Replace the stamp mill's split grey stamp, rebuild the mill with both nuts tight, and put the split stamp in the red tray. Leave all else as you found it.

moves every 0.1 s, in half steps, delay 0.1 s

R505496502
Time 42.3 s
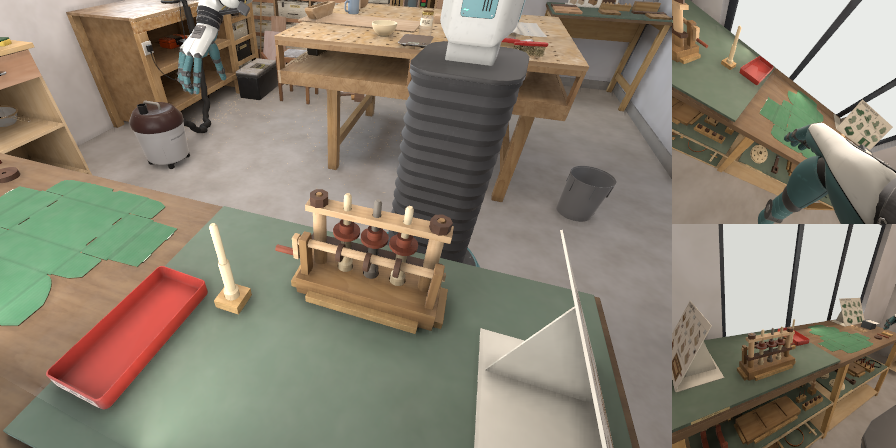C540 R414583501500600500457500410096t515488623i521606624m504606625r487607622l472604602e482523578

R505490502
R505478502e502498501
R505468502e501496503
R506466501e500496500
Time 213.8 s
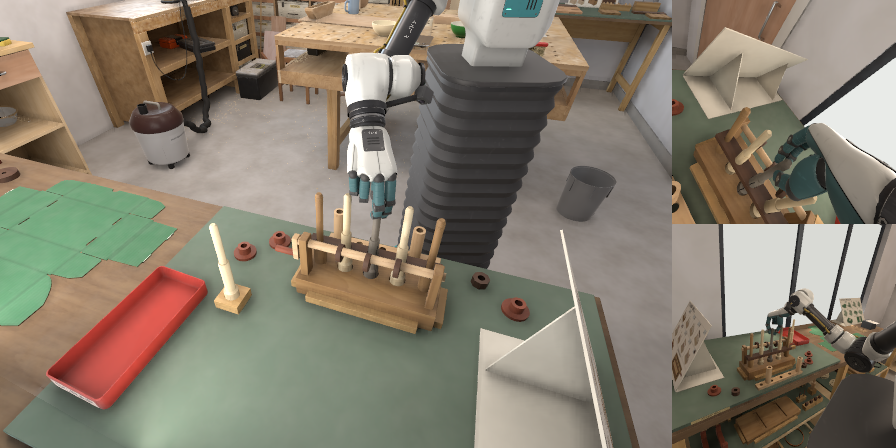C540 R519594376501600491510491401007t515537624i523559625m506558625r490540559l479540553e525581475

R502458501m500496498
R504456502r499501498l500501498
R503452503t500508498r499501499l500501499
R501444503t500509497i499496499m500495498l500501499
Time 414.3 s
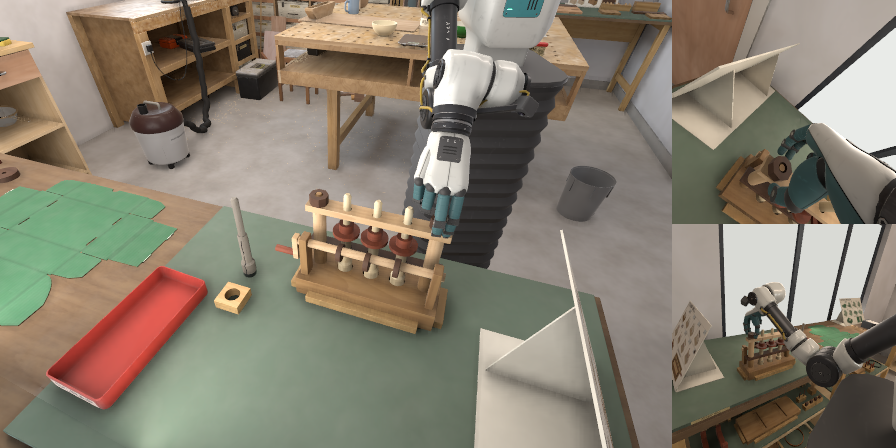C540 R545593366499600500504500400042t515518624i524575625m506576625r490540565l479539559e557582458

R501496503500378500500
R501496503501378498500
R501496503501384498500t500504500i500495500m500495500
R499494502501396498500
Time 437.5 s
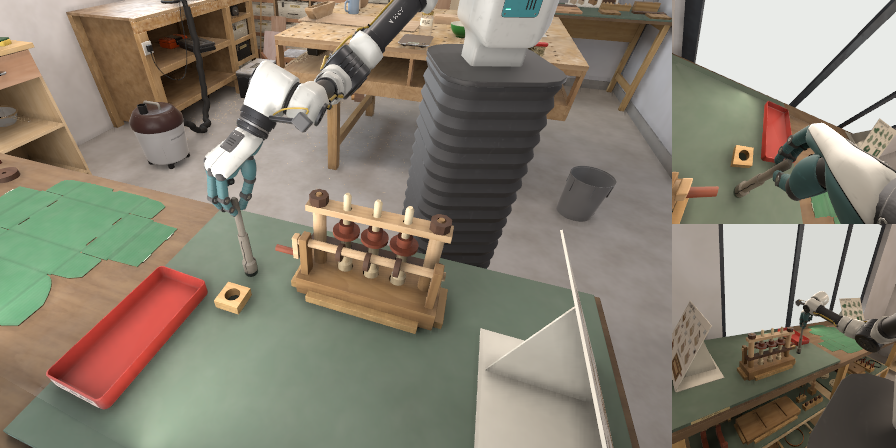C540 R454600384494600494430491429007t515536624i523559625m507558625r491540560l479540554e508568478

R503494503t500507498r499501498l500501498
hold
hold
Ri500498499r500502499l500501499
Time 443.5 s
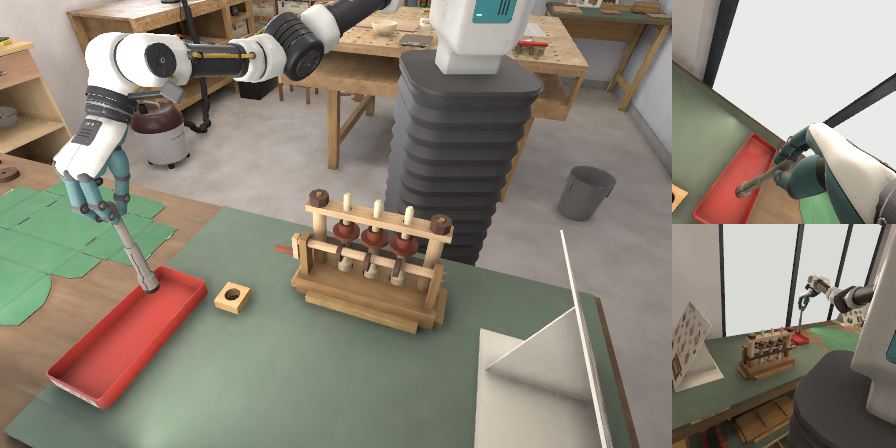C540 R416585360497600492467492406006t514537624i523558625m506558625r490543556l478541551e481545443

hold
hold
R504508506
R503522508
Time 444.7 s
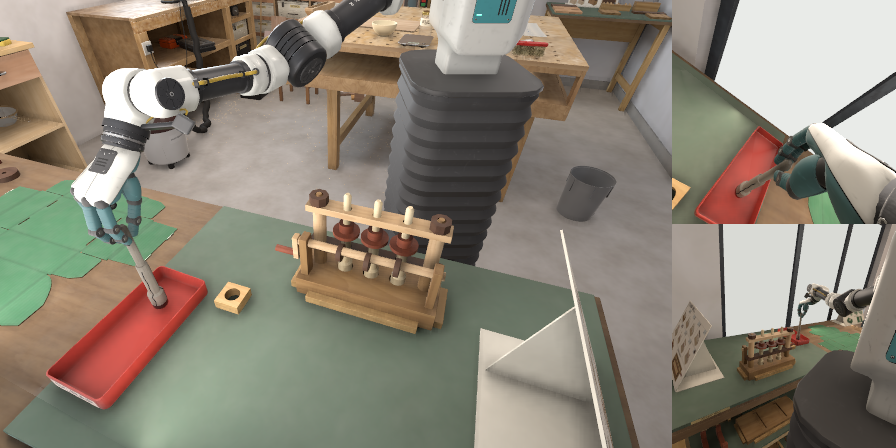C540 R416597360497600491467491406006t514537624i523558625m506558625r490543556l478541551e482549443

hold
hold
hold
R507500503
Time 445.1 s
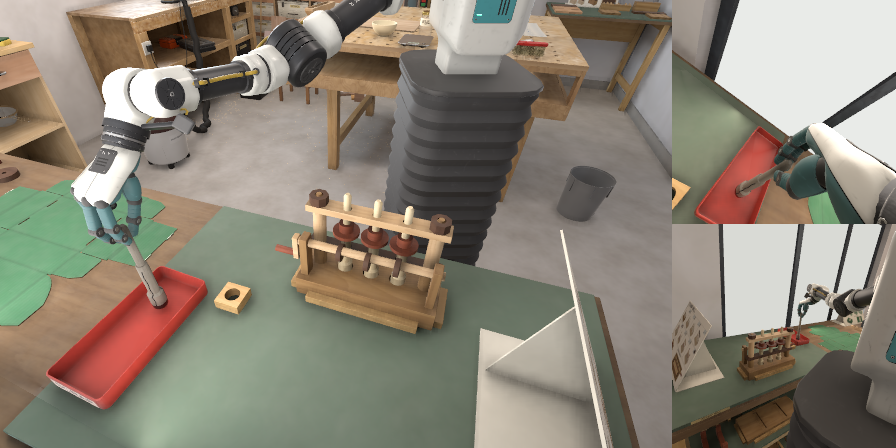C540 R416597360497600491467491406006t514537624i523558625m506558625r490543556l478541551e482549443

R509504504t500509497m500493497
R509510504
R505508504t500507498i500497499m500495498
R505504504t500503499i500499499m500499499
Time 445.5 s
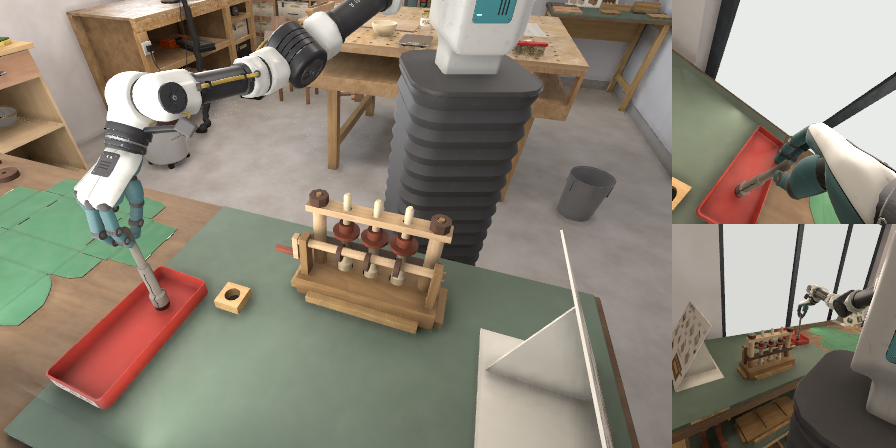C540 R416599360497600491467491406006t514537624i523558625m506557625r490543556l478541551e483549443

Rt500499500i500501500m500501500
Rt500497500i500504500m500504500
Rt500495500i500505500m500505500
Rt500488500i500512500m500512500r500498503l500500503
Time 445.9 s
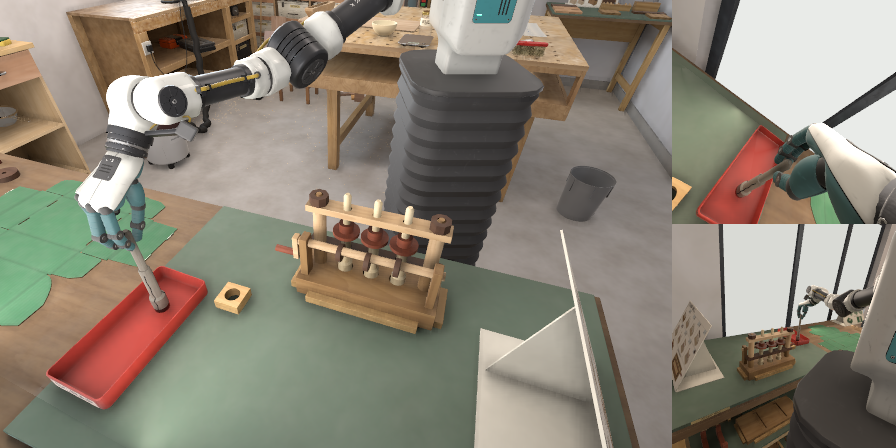C540 R416599360497600491467491406011t514534624i524560625m506560625r490543556l478541551e483549443

Rt500490500i500509500m500509500l500499503
Ri500505500r500498507l501498506
Rt501498500m501501500r500500504l500499504
Rr500499503l500500503
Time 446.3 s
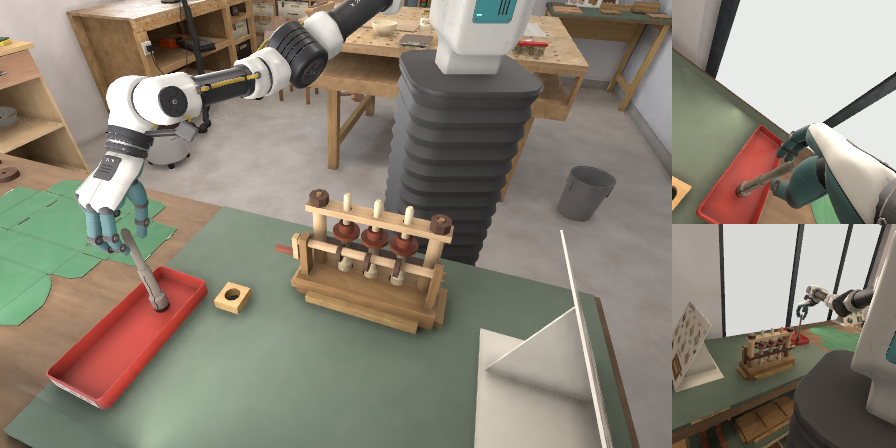C540 R416599360497600491467491406030t514524624i524569625m506570625r490541561l479540556e483549443

Rr500500502l500500502
hold
Rr500500502
Rr500500502l500500501
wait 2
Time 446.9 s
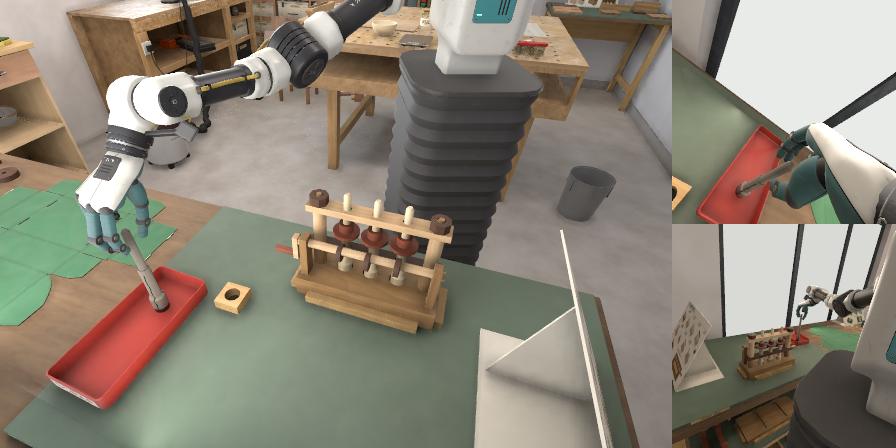C540 R416599360497600491467491406030t515524624i524569625m507569625r490541565l478540559e483549443

R505478504t500490500i500510500m500510500l501499501
R505460504
R504438506
R504428506
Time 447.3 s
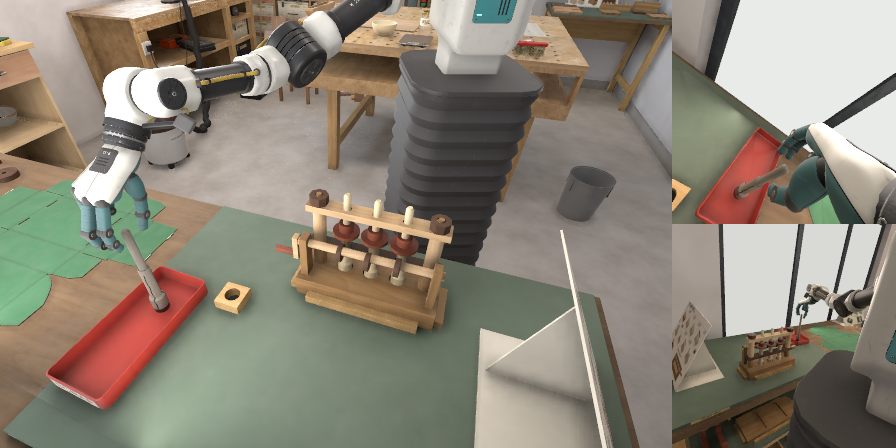C540 R416593360497600491467491406048t515515624i524578625m507579625r490541566l479539560e481549445

R504422506
R505424504
R505436504
R505454502
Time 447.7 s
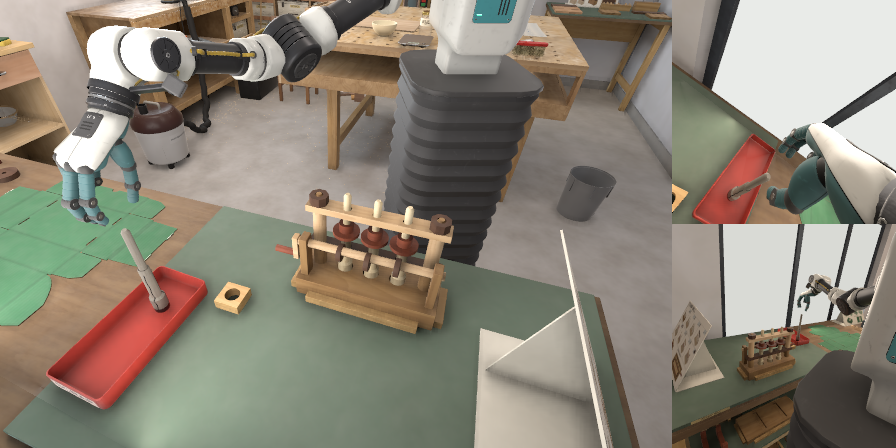C540 R416580360497600491467491406050t515514624i524579625m507579625r490541566l479539560e479546446

R505474504
hold
hold
hold
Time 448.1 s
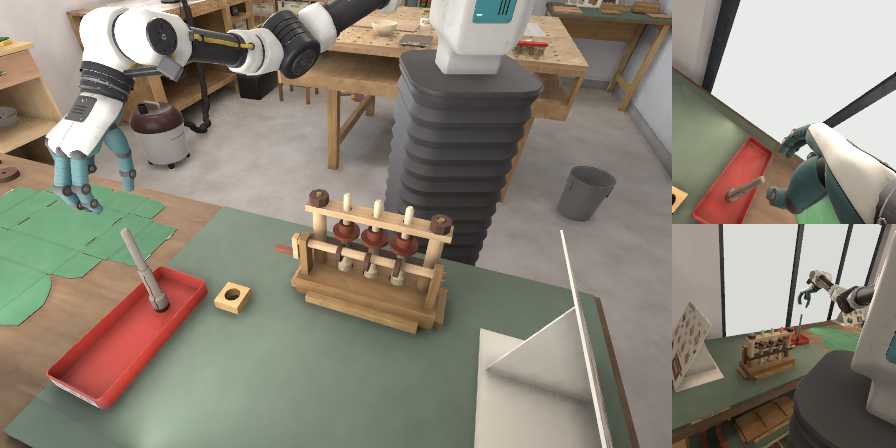C540 R416577361497600491467491406050t515514624i524579625m507579625r490541566l479539560e479545445

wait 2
R505496502
B500499500
R507496503 B499498501
B499497501
R507496505 B499497501
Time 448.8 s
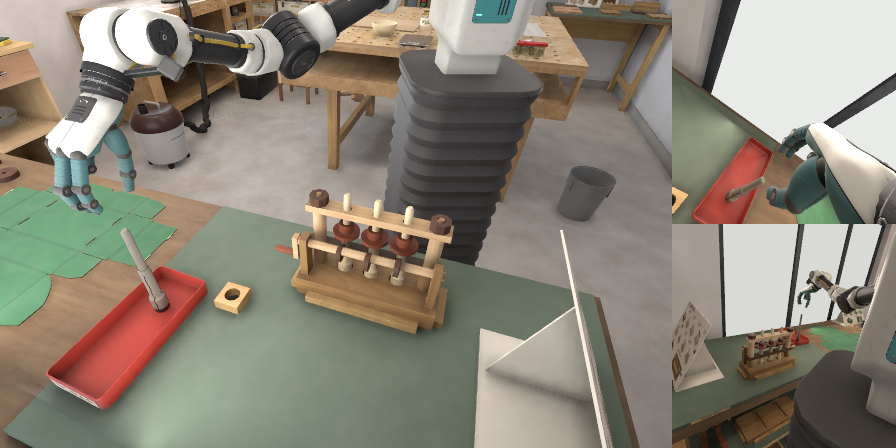C540 R416577360497600491467491406050t515514624i524579625m507579625r490541566l479539560e478545446

R507496505 B499497501
R511496505 B498496502
R511494505 B498495502
R511494505 B498495502
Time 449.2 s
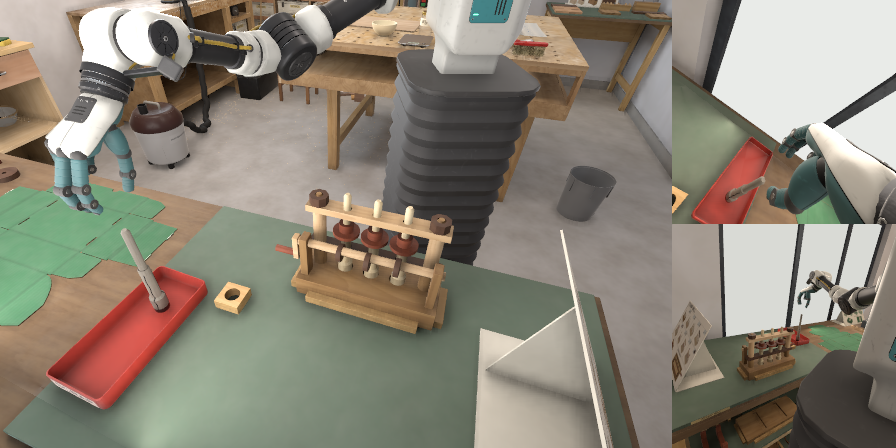C540 R416577360497600491467491406050t515514624i524579625m507579625r490541566l479539560e476547447

R511496505500502500500 B498494502
R512496503 B498494502
R512496503 B497493503
R514496504 B497493503
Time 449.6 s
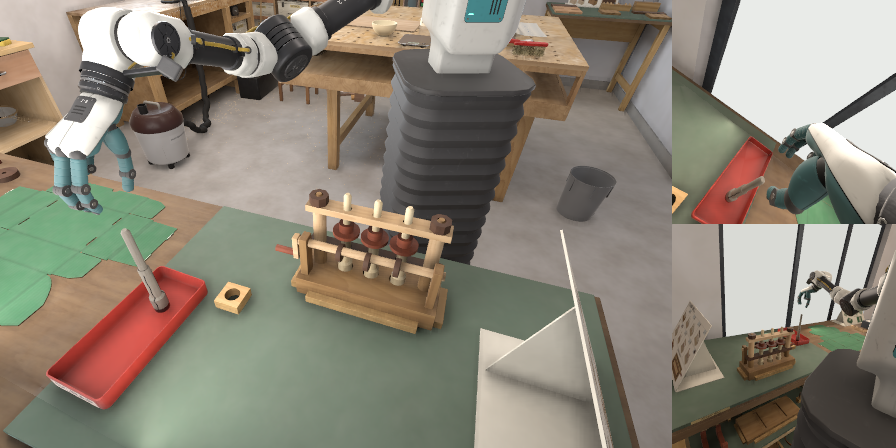C540 R416577360497600491467491406050t515514624i524579625m507579625r490541566l479539560e474548449

R515496506500502500500 B497492503
R515494505 B497492503
R515496505 B496491503
R515496505 B496491503
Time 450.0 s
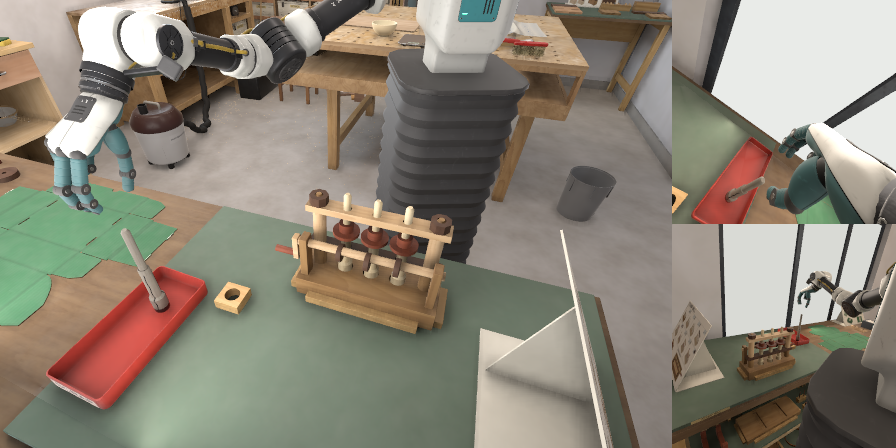C540 R416577360497600492467491406050t515514624i524579625m507579625r490541566l479539560e470550451

R515496505500502500500 B496490504
R518496504 B496490504
R518496504 B496490504
R520496504500502500500 B496489504
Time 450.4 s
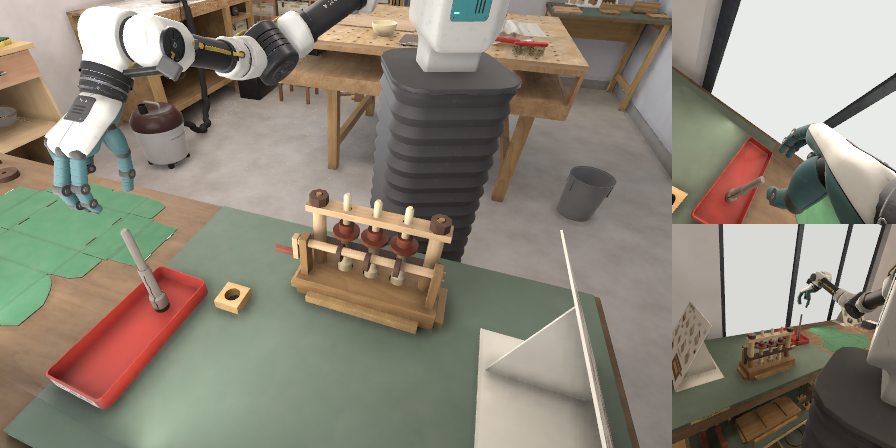C540 R416577360497600492467491406050t515514624i524579625m507579625r490541566l479539560e466551454

R520496504 B496488504
R520496504 B495488505
R518496504500502500500 B495488505
R520494504 B495487505
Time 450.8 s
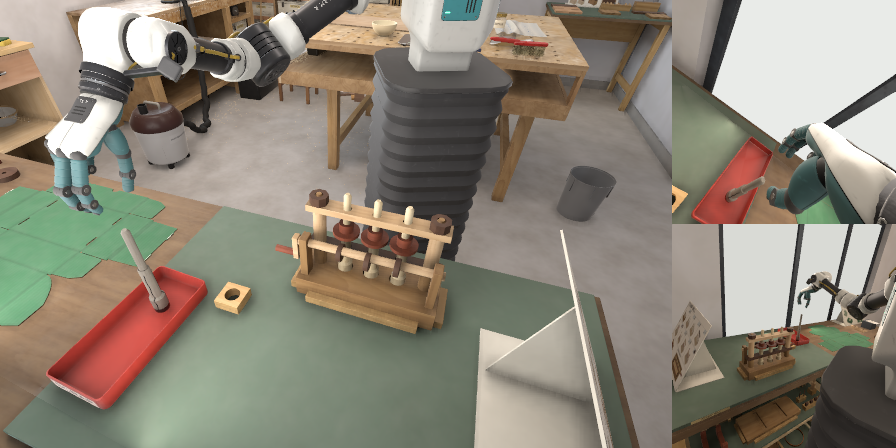C540 R416577360497600492467491406050t515514624i524579625m507579625r490541566l479539560e461553456

R522496505500502500500 B495487505
R522496505500502500500 B495487505
R522496505500502500500 B495486505
R523496503500502500500 B494486505
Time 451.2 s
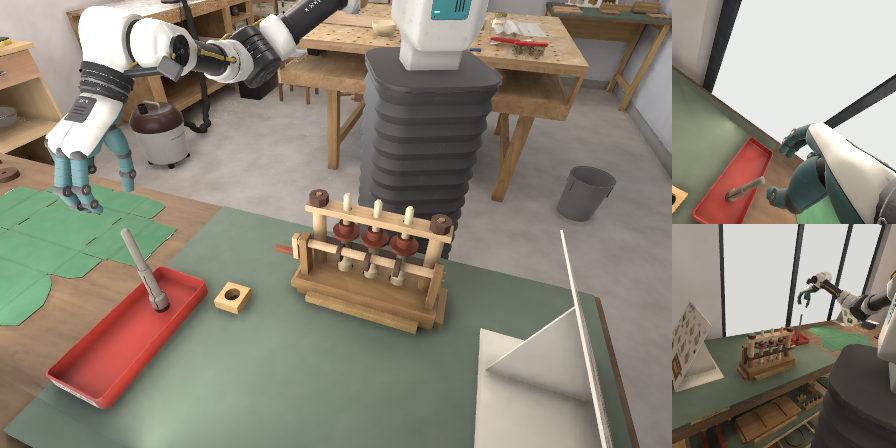C540 R416577360497600491467491406050t515514624i524579625m507579625r490541566l479539560e455555458

R523498503 B494486506
R523496503500502500500 B494485506
R524494504 B494485506
R523496503500504500500 B494485505
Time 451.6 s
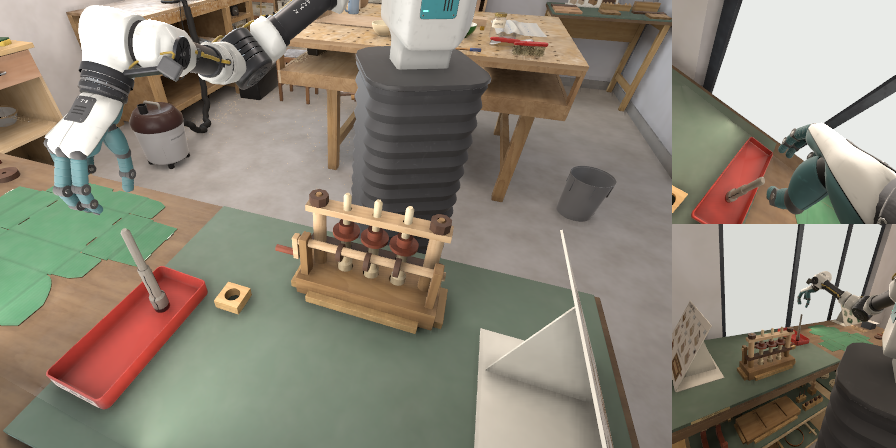C540 R416577360497600491468491406050t515514624i524579625m507579625r490541566l479539560e450556460

R524498504 B494485505
R525496502 B494484506
R524496504500502500500 B494484506
R524496504 B494484506
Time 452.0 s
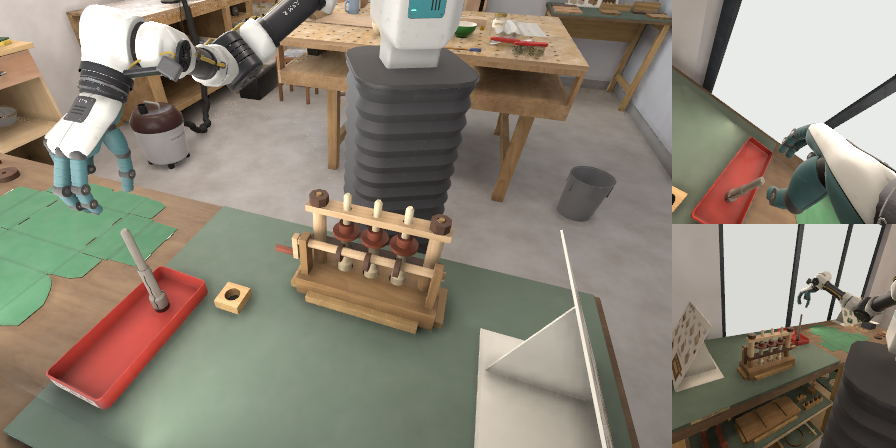C540 R416577360497600492467491406050t515514624i524579625m507579625r490541566l479539560e444558461

R526498505500502500500 B494484506
R526496505500502500500 B493484507
R524496504500504500500 B493484506
R524496504 B494484506
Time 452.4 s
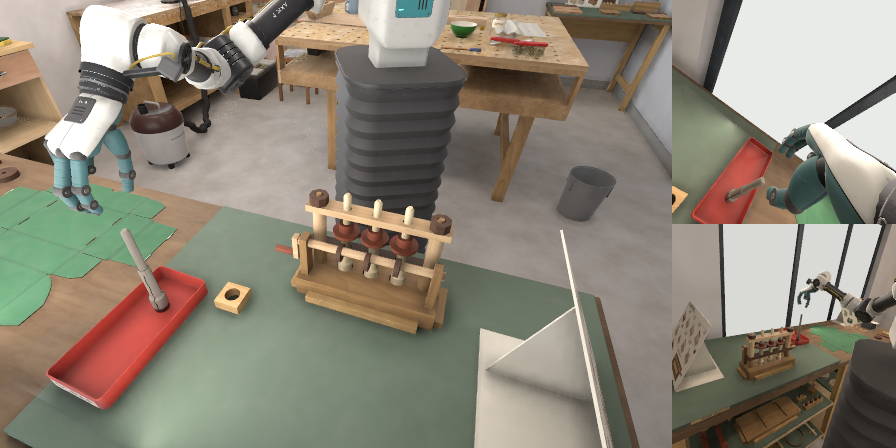C540 R416577360497600492467491406050t515514624i524579625m507579625r490541566l479539560e439560461

R524496504500502500500 B494484506
R527498503500502500500 B493483507
R525496502500502500500 B493483507
R524496504500502500500 B494483506
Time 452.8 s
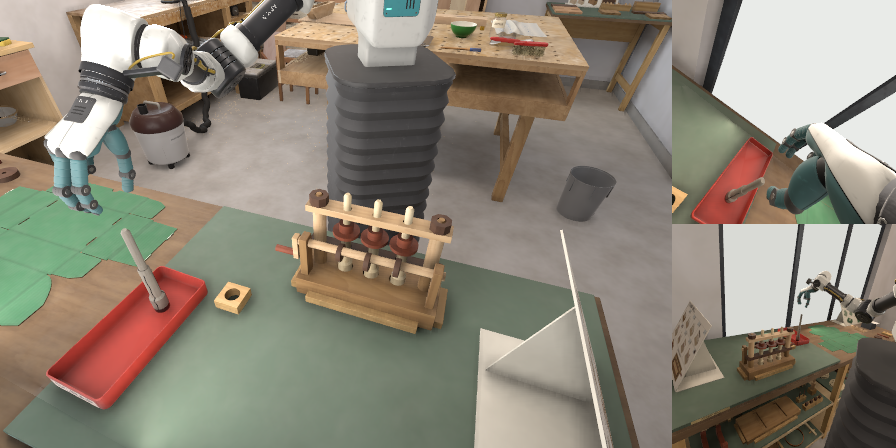C540 R416577360497600491468491406050t515514624i524579625m507579625r490541566l479539560e434562461

R524496504500504500500 B494484506
R527496503 B493484506
R527496503 B493484506
R526496505500502500500 B494483506
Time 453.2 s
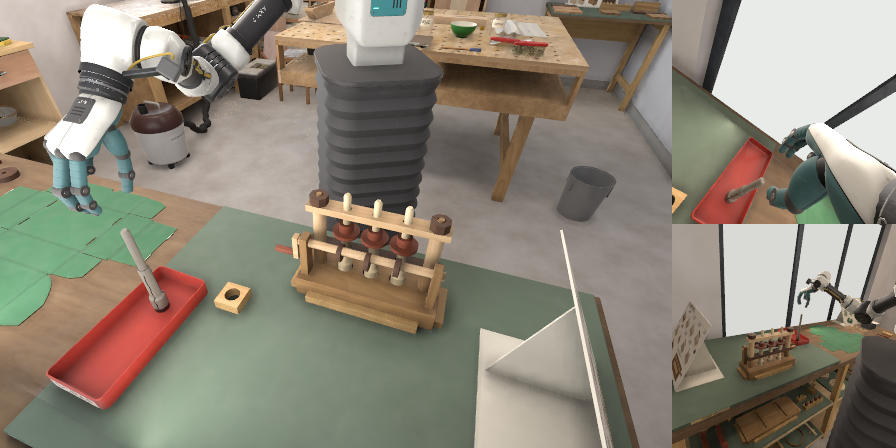C540 R416577360497600491468491406050t515514624i524579625m507579625r490541566l479539560e430564460

R524498504 B494484507
R523498503500504500500 B493484506
R527496503 B493484506
R526494505 B494484506
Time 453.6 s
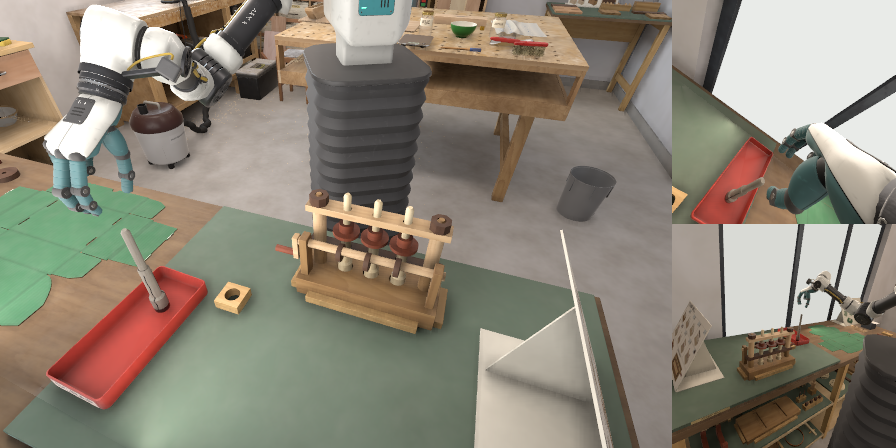C540 R416577360497600491467491406050t515514624i524579625m507579625r490541566l479539560e426567459

R523496503500502500500 B494484506
R525496502 B494484506
R523496503500502500500 B494485506
R522496505500504500500 B494485506
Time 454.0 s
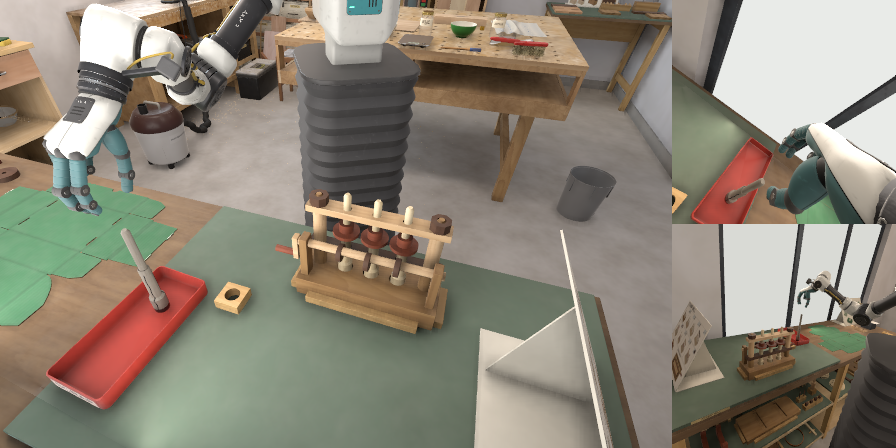C540 R416577360497600491468491406050t515514624i524579625m507579625r490541566l479539560e423569458

R524496504 B494485506
R524496504 B494485505
R521498502500502500500 B495486505
R521496502 B495486505
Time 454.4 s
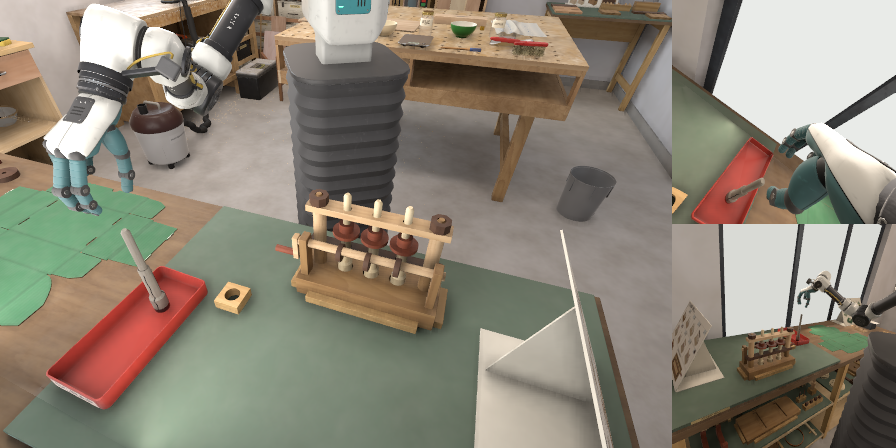C540 R416577360497600491468491406050t515514624i524579625m507579625r490541566l479539560e421571457

R523496503500502500500 B495487505
R520496504500502500500 B495487505
R522496505500502500500 B495487505
R518496504500502500500 B495488505
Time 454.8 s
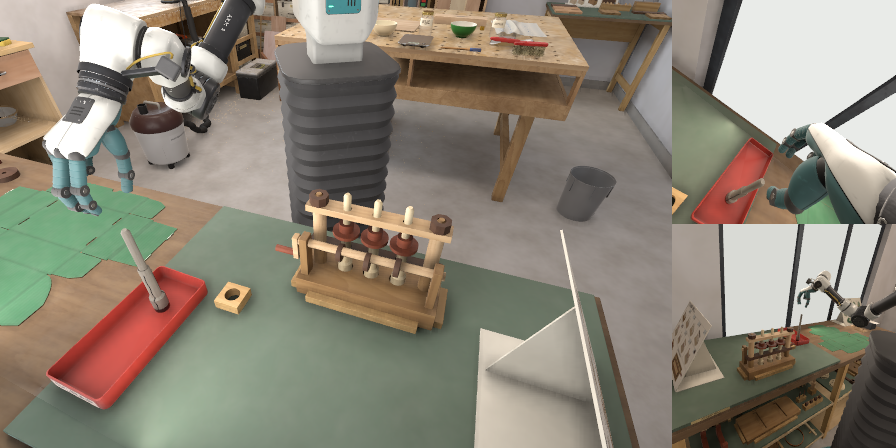C540 R416577359497600491468491406050t515514624i524579625m507579625r490541566l479539560e420573455

R518496504500502500500 B495488505
R520496504500502500500 B495488505
R518496504 B495489504
R518496504500502500500 B496489504
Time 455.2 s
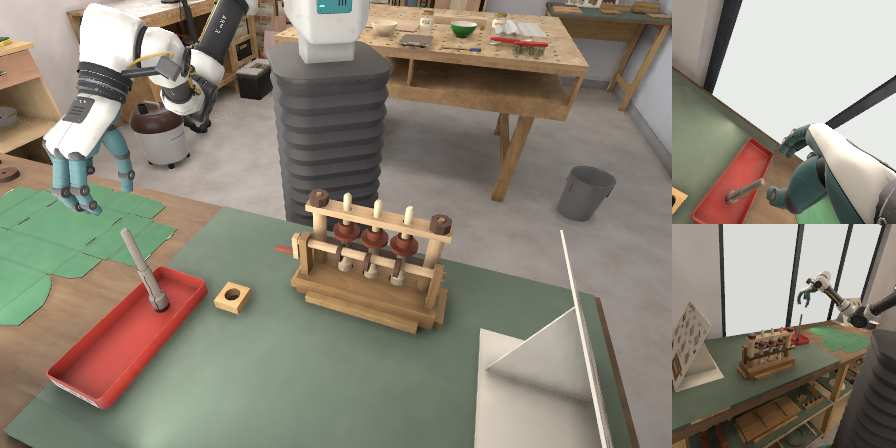C540 R416577359497600491468491406050t515514624i524579625m507579625r490541566l479539560e419574454

R518496504 B496489504
R516496503 B496490504
R514498502500502500500 B496491504
R515496505 B496491503
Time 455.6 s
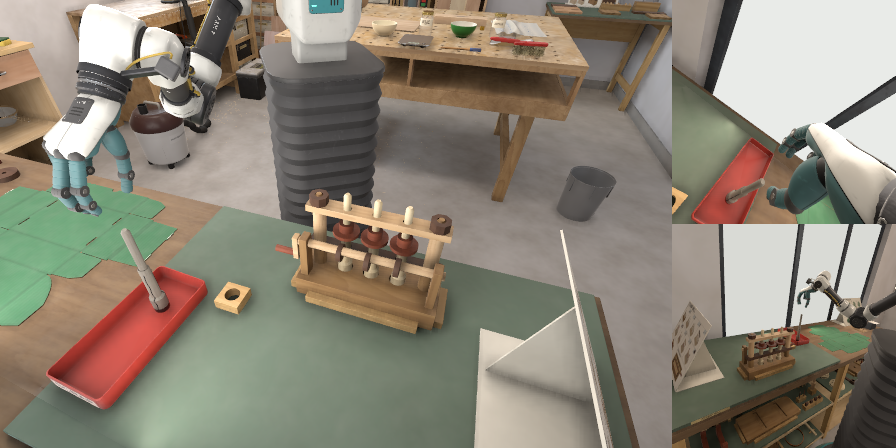C540 R416577359497600491468491406050t515514624i524579625m507579625r490541566l479539560e419576453

R514496504 B497491503
R514496504 B497492503
R513496501500502500500 B497493503
R512496503 B497493503
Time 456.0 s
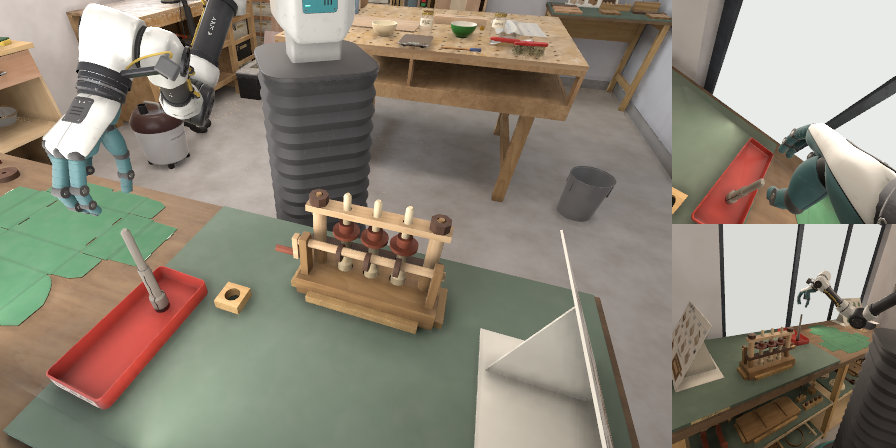C540 R416577359497600491468491406050t515514624i524579625m507579625r490541566l479539560e418576452

R511496505 B498493503
R509498504 B498494502
R510498502 B498495502
R510496502499502502500 B498495502
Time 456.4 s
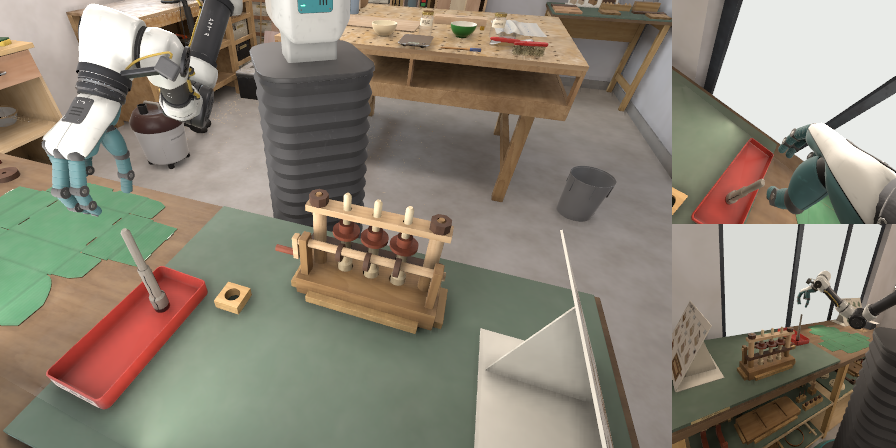C540 R416577359497600491468491406050t515514624i524579625m507579625r490541566l479539560e418577452

R509494504 B498495502
B498496501
R505496502 B499497501
R505496502 B499498501
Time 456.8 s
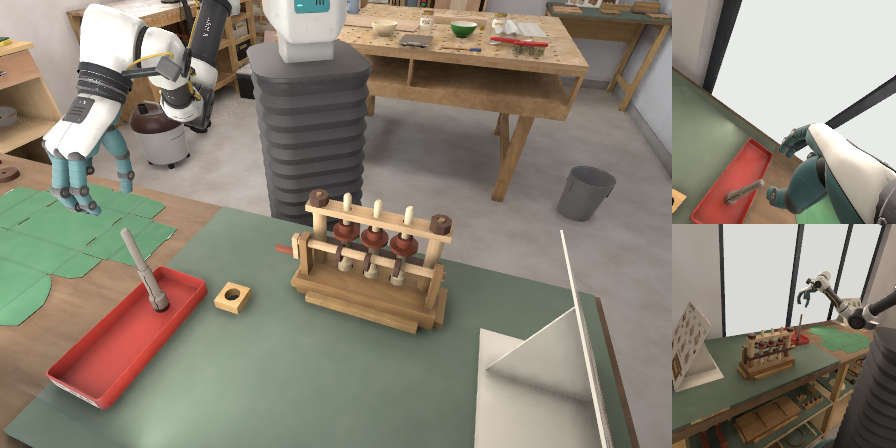C540 R416577359497600491468490406050t515514624i524579625m507579625r490541566l479539560e418577451

B499498501
R505496504
R503496503 B500499500
hold
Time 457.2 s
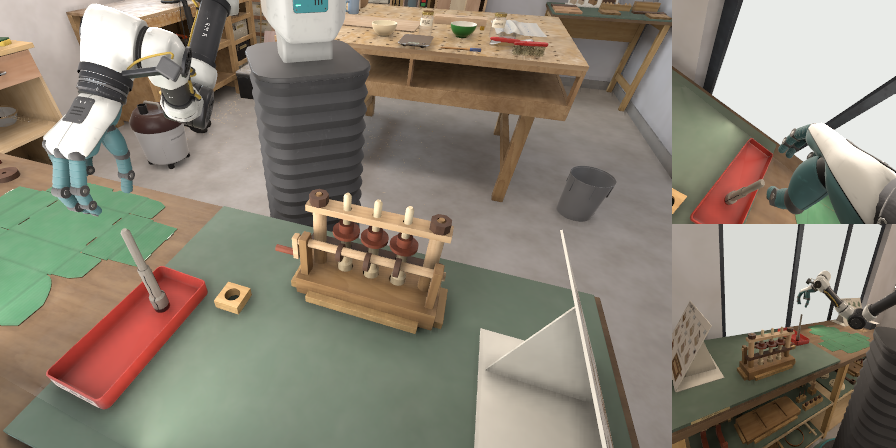C540 R416577359497600491468490406050t515514624i524579625m507579625r490541566l479539560e418578451

hold
hold
hold
R500502504500488500500t500506500i500490500m500495500
R500508504500476500500
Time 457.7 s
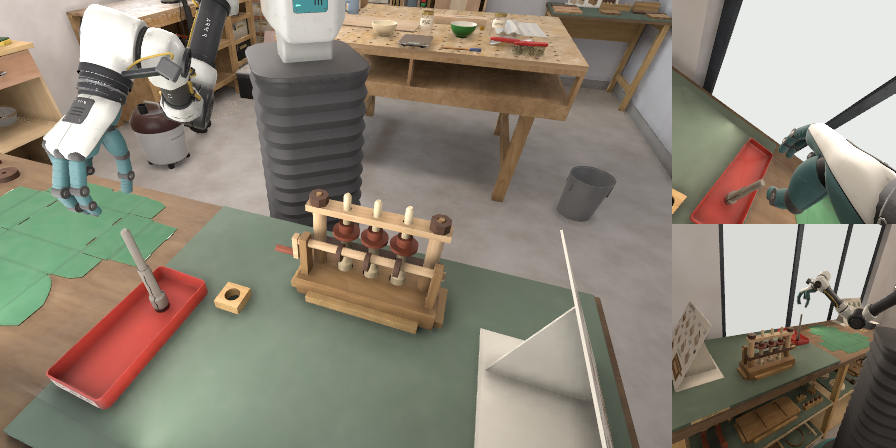C540 R416577359497600491469490406050t515514624i524579625m507579625r490541566l479539560e417577452

R498518505500460500500i500496500m500495500
R498524505500448500500t500504500i500498500m500495500
R497528507500438500500t500504500i500499500m500495500
R497530507501434498500t500504500
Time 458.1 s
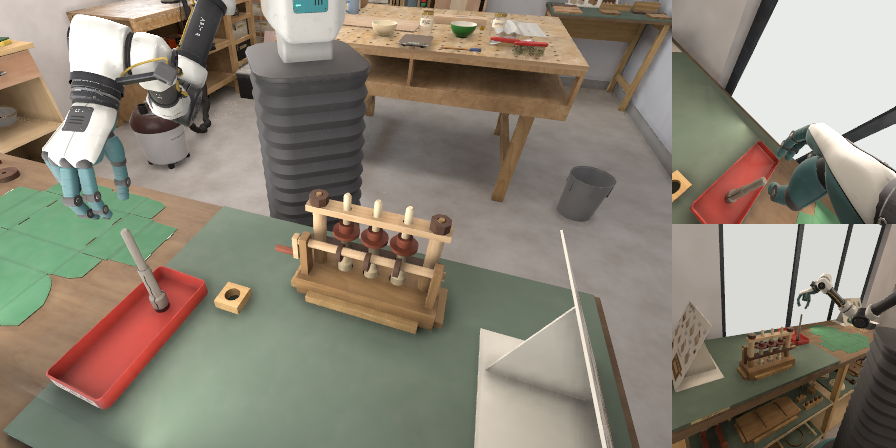C540 R415582360499600491503491400035t515521624i524570625m507571625r490541566l479539560e403576457

R498530505501436498500t500504499
R498530505501444498500t501513497i499494499m499494498r500500498l500501498
R500530504498460499500t500504499i500498500m500498499r500499500l500500499
R501530503498478499500t501510498i500495499m500494498r500500498l500500498
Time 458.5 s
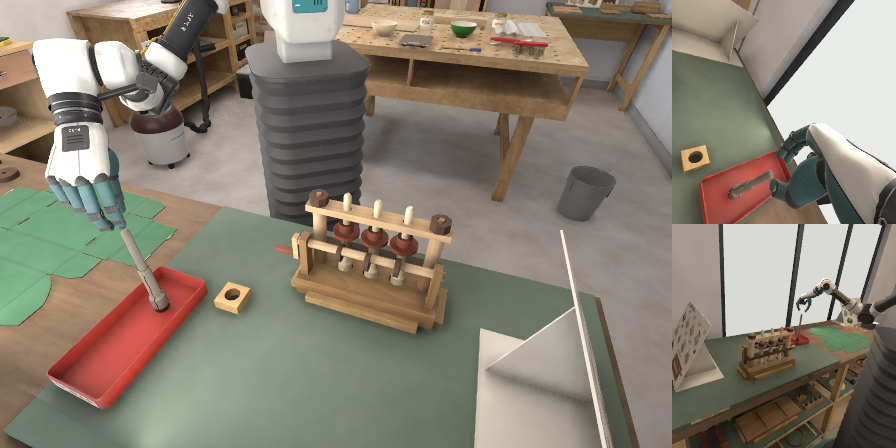C540 R415588360503600492537492407023t516529623i523567625m506567624r490541565l479539559e393571460

R501522503t499494502i501503501m500503501r500500501l500500501
Rr500500501
Ri500504501
R502496501500500500500
